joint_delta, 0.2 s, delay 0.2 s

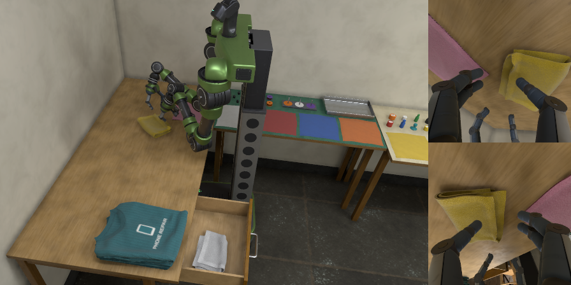R joints 24 8 113 43 -110 138, 451 -303 860, -22 17 -96, -73 -68 5, 61, tips 0 -40 146, 12 39 146, -12 38 147. L joints -59 12 109 -29 -108 -88, 352 -186 863, -2 -37 -93, 77 59 -25, 56, tips 0 37 146, 12 -36 147, -12 -36 147. Torso joints 563. Base. Camera 54 1484 2113, 1 -76 -65, -100 -5 5

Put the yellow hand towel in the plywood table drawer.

R434525473448524518496t500501500i500499500m500499500 L542514480502494466498t500498500i500501500m500501500 B500500500
